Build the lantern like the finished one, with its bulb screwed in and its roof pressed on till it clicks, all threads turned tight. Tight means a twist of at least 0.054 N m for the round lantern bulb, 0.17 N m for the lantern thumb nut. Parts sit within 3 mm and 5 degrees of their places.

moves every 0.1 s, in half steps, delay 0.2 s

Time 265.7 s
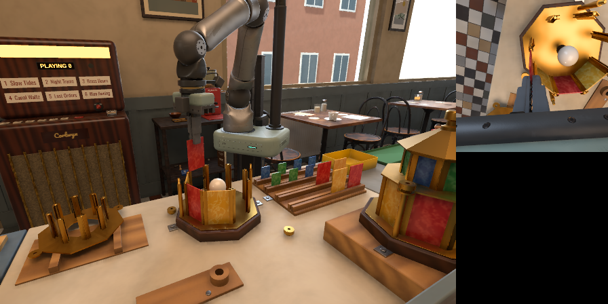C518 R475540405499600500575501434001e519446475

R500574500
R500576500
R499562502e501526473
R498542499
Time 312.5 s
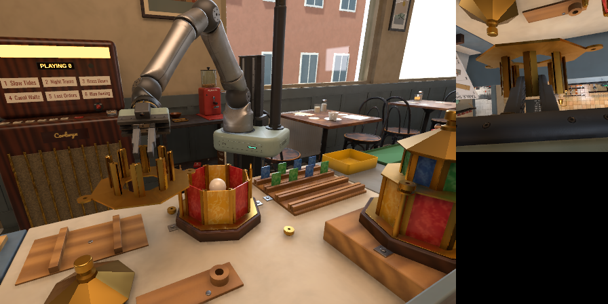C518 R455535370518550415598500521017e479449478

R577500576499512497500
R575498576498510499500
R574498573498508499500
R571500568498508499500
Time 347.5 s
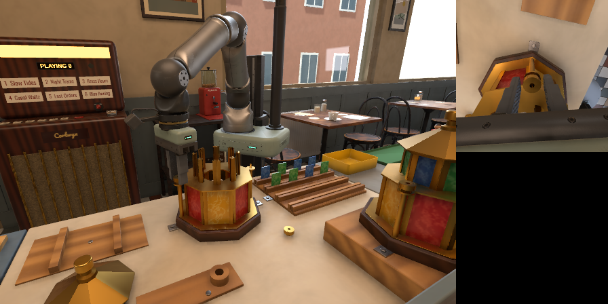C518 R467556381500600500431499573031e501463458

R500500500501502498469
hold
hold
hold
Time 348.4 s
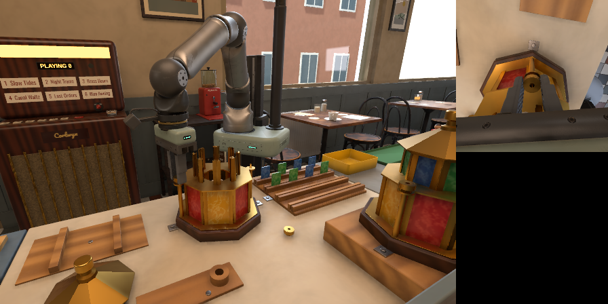C518 R467555381500600501439500579022e500463457

R500500500500608500500e529510491
R500500500500610500500
R500500500500612500500
R500500500500612500500e529516491
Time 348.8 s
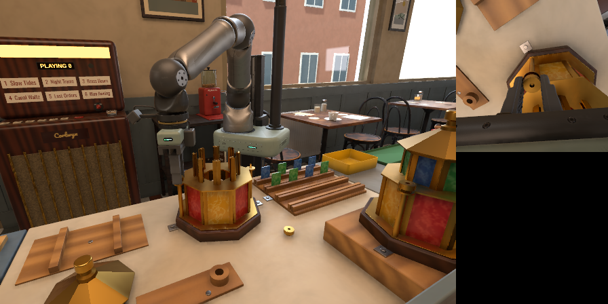C518 R467555381500600500510500600022e506465456

R500500500500612500500
R500500500502610501500
R500500500502610501500e527518491
R500500500502612501500
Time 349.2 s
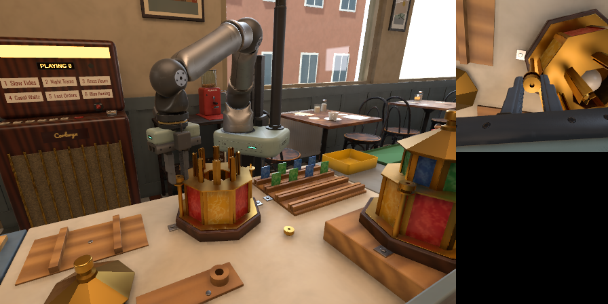C518 R467556381501600500582500558022e512468454

R500500500500612500500
R500500500500610500500e525522490
R500500500500610500500
R500500500500612500500
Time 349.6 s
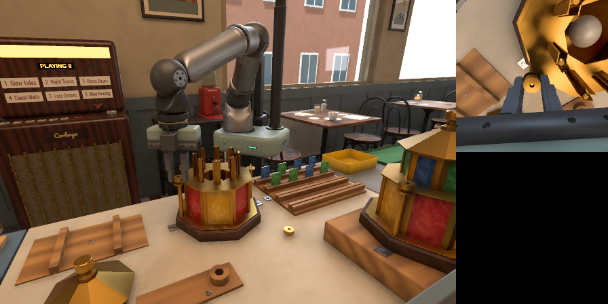C518 R467556381500600500597500477022e517472452

R500500500502612501500e520524490
R500500500502612501500
R500500500500612500500
R500502500500610500500e518524492
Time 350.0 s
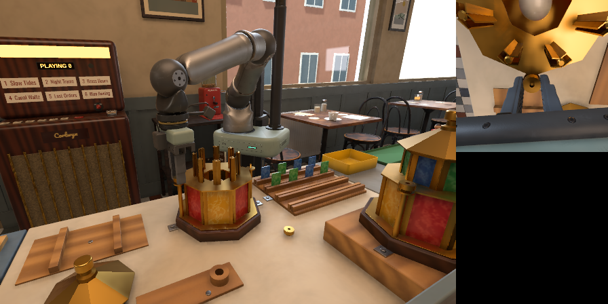C518 R467556381500600500546500411022e522476450

R500502500502610501500
R500502500502612501500
R500502500500612500500e515524493
R500502500500610500500
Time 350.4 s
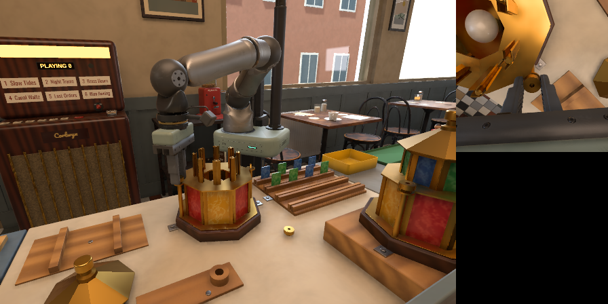C518 R467556381500600500464500407022e525481448

R500502500500594500500
R500500500500572500500e508518495
R502500501500542500500
R502500501500516500500
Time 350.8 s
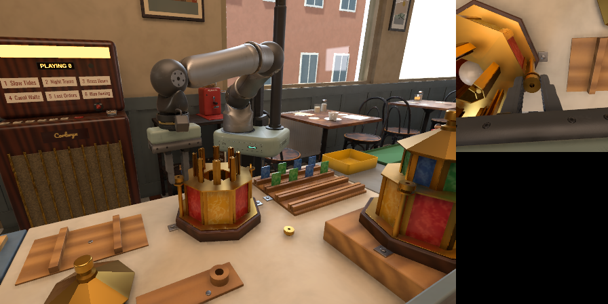C518 R467556381500600500410500457022e528485447

hold
hold
R500500500500498500510
R500500500500498500508
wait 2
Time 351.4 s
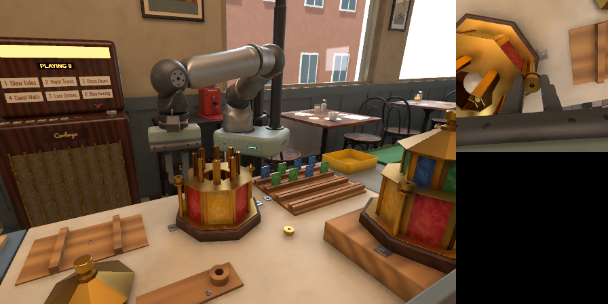C518 R467556381500600500405500469022e529487446

hold
hold
hold
hold
R500500500500490500500
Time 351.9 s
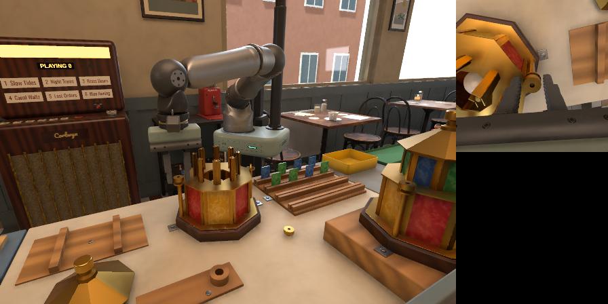C518 R467556381500600500405500469030e529487446

R500500500500466500500
R500500500500440500500
R500500500500414500500
R500500500500396500500e490484505
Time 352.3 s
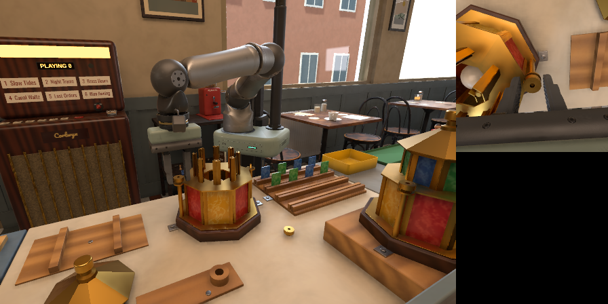C518 R467556381500600500412500452030e528486446

R500500500500390500500
R500500500500388500500
R500498500500388500500e487480506
R500500500500388500500
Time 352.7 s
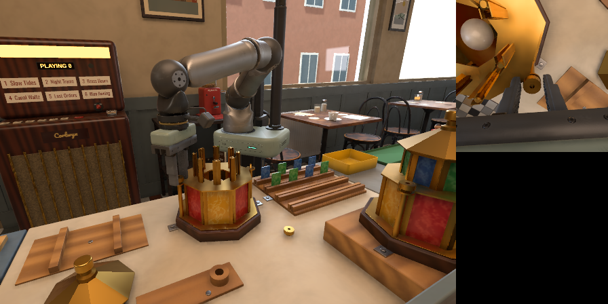C518 R467556381500600500472500404030e526482448

R500502500500388500500
R497498501500390500500e483480507
R500500500500390500500
R501500498500388500500
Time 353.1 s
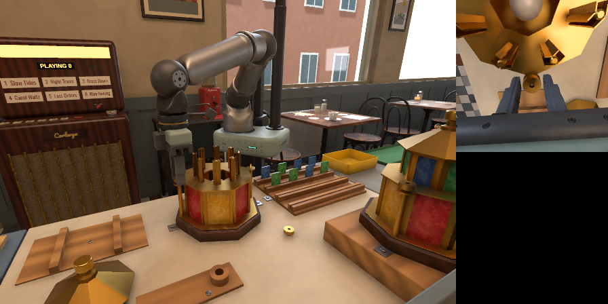C518 R467556381500600500554500416030e522477450

R499500502500388500500e480482508
R500500500500390500500
R502500501500390500500
R500498500500388500500
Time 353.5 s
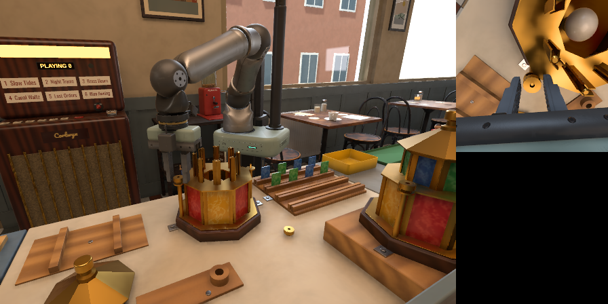C518 R467556381500600500599500486030e518473451

R500500500500388500500e478484507
R498500499500388500500
R500500500500390500500
R500500500500390500500e478488509
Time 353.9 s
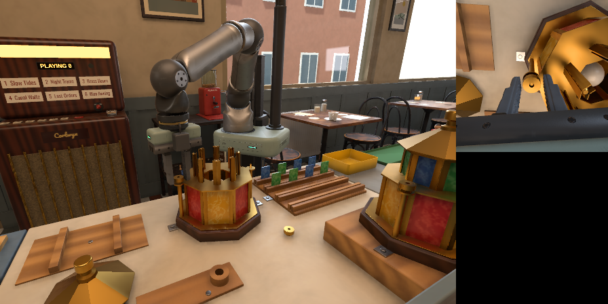C518 R467556381500600500576500565030e513469453

R500500500500388500500
R500500500500388500500
R497498501498390499500e475488510
R500500500500398500500
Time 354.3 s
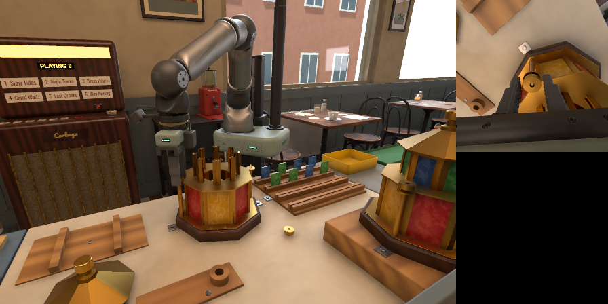C518 R467556381500600500501500600030e507466455

R502500501500416500500
R500500500500442500500
R500500500500472500500
hold
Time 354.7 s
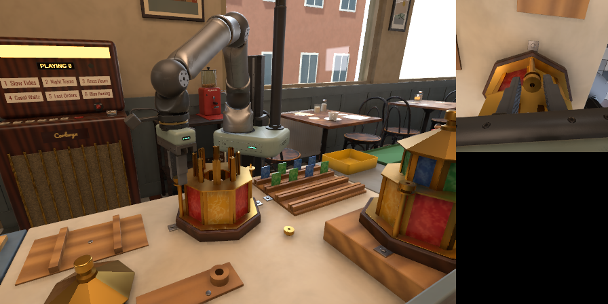C518 R467556381500600500436500577030e502463457

hold
R500500500500500500469
hold
hold
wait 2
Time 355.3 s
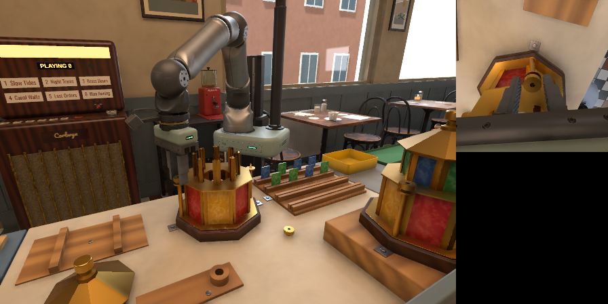C518 R467556381500600500430500571030e501463458

hold
R500500500500502500500
R500500500500522500500
R500500500500548500500
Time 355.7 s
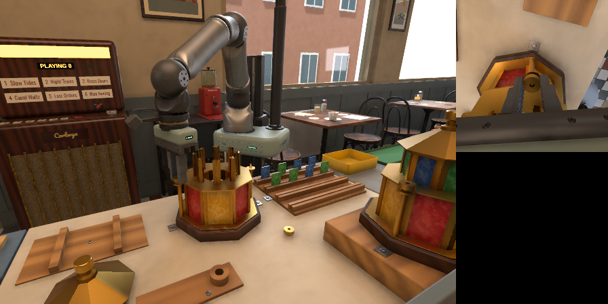C518 R467556381500600500430500572022e501463458

R500500500500574500500e522508491
R500500500500596500500
R500500500500608500500
R500500500500610500500e529514489
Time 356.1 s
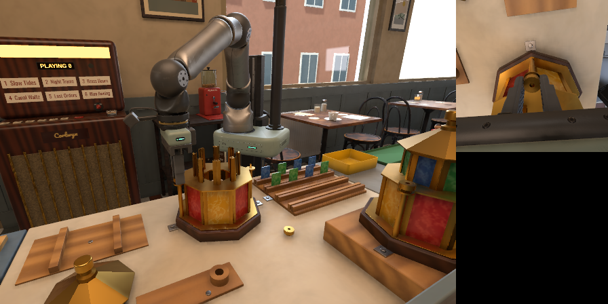C518 R467556381500600500468500595021e503464457

R500500500500610500500
R500500500500610500500
R500500500500610500500
R500500500500610500500e529518489
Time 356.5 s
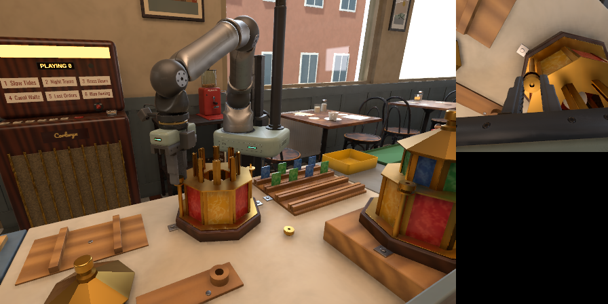C518 R467556381500600500549500587021e509467455

R500500500500610500500
R500500500502610501500
R500500500502610501500e525522490
R500500500500610500500
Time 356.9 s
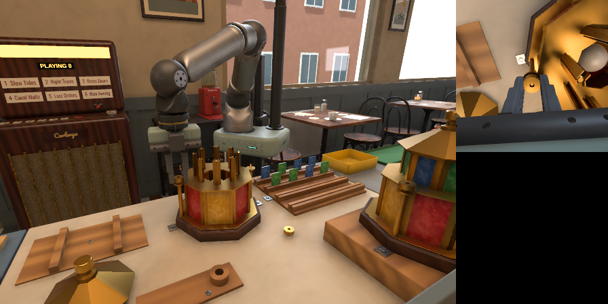C518 R467556381500600500598500521021e515470453

R500500500500610500500
R502500501500610500500e522522491
R502502501500610500500
R502502501500608500500
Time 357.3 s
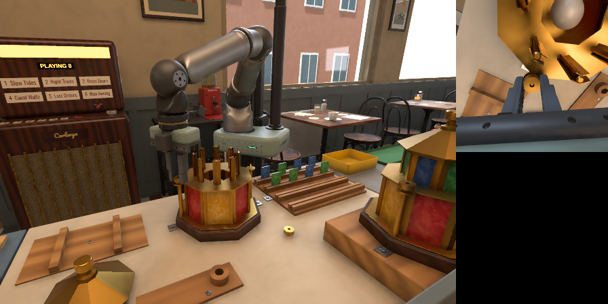C518 R467556381500600500581500441021e520474451

R502502501500610500500e519524490
R502502501500610500500
R502500501500592500500
R502500501500572500500
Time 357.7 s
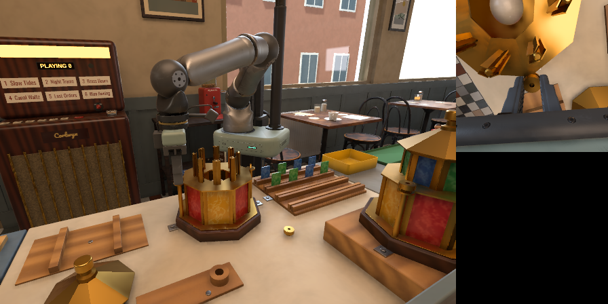C518 R467556381500600500509500400021e524479449

R502500501500562500500e510514495
R503500499500558500500
R503500499500558500500
R503500499500558500500
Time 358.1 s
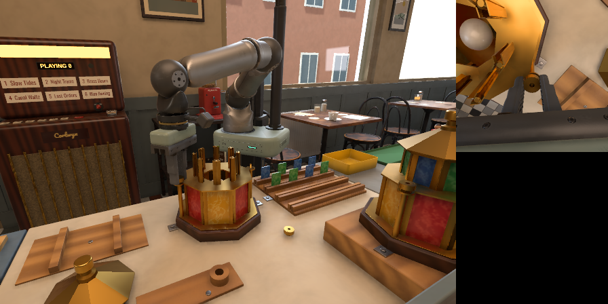C518 R467556381500600500455500411021e526482448

R503500499500558500500e506516494
R503500499500558500500
R503500499500558500500
R503500499500558500500
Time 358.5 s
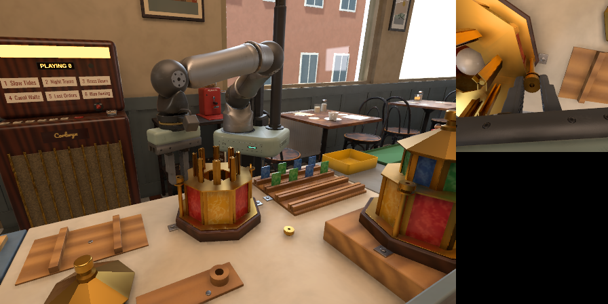C518 R467556381500600500421500439021e528485447

R503500499500540500500
hold
hold
R500500500500500500500
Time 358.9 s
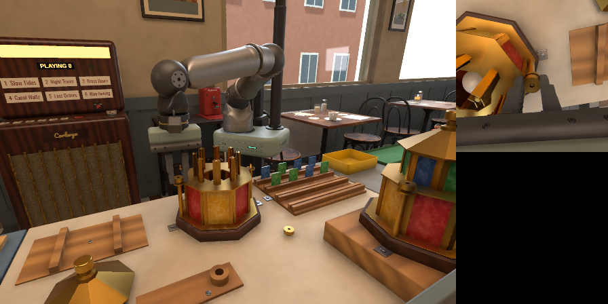C518 R467556381499600500406500467021e529487446

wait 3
R500500500500500500515
hold
hold
R500488500500502500500
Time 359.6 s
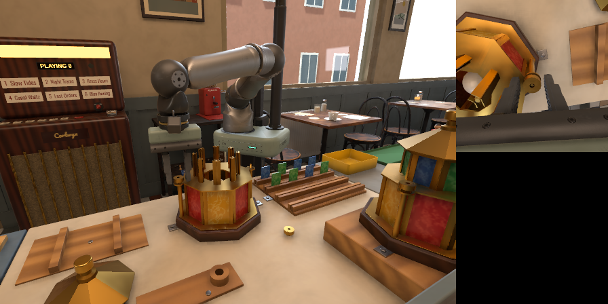C518 R467556381499600500405500467036e529487446

R500470500500504500500
R502442501
R506416500
R515418499e498470512
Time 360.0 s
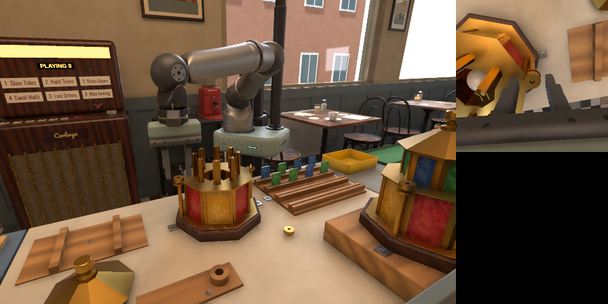C518 R467551381499600500405500469036e528485447

R525438496501498498500e505482510
R534460493501482498500
R541474493500456500500
R551488493500432500500
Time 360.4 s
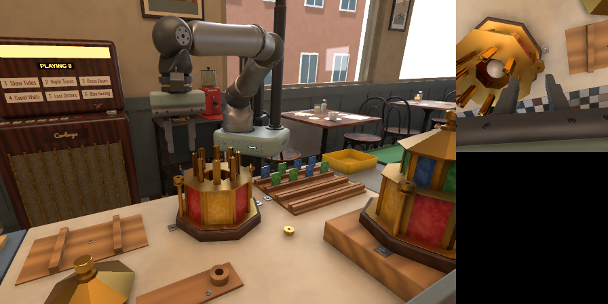C518 R471535380500600500406500467036e528479450

R565500491500416500500
R572510490500406500500e533490516
R574514488500404500500e531494513
R572518490500404500500e527492514
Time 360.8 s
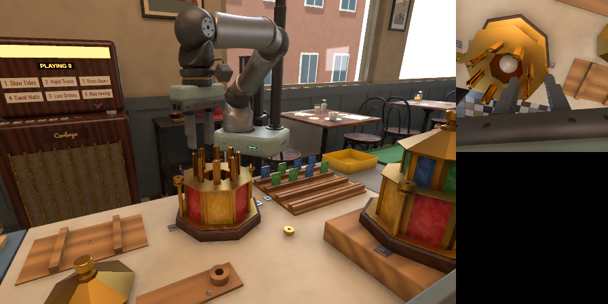C518 R484533378500600500437500422036e533474453

R567516490500404500500e521490514
R567516490500404500500e517490512
R569516491500404500500e515490512
R570516489500404500500e516494510
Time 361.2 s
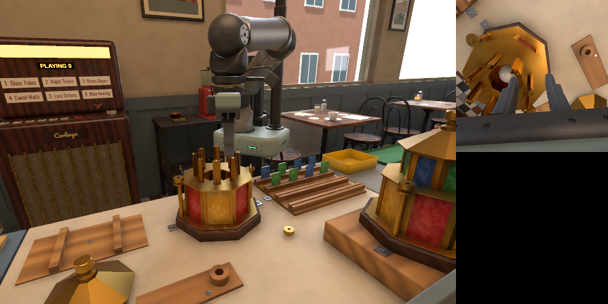C518 R500537376499600500506500400036e539473457

R572518490501404498500e514498507
R574522490501404498500e513500505
R574526490500402500500e513504505
R570542489500416500500e515514499
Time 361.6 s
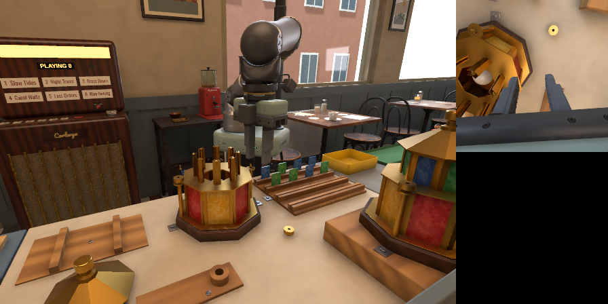C518 R516541374500600500572500431036e542471459

R563562491500434500500e519524494
R548582492500458500500
R529596496
R513604498
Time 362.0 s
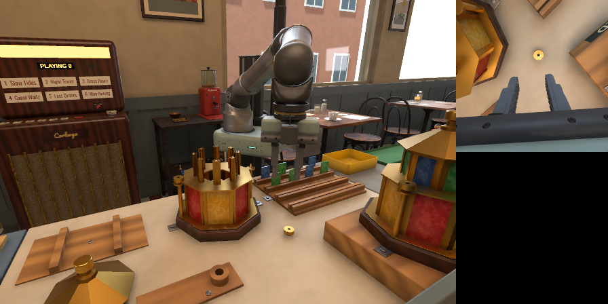C518 R530552372500600500598500482036e546474459

R504602501498500499500
R500584500e507538486
R498558499e507534488
R500532500
